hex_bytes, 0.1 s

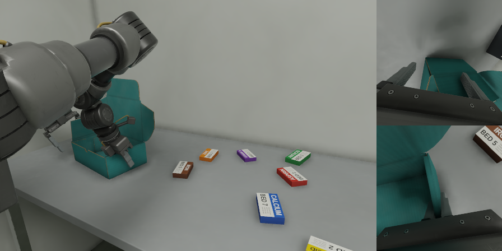R -224 374 797, 29 90 32, 74 0 -67, 9. L -460 318 912, 40 90 18, 58 -40 71, 110. Base. Camera 403, -1 29 96, 100 4 0

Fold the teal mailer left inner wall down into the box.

800800800800800800FFF7A884D8577B68037F8010800800800
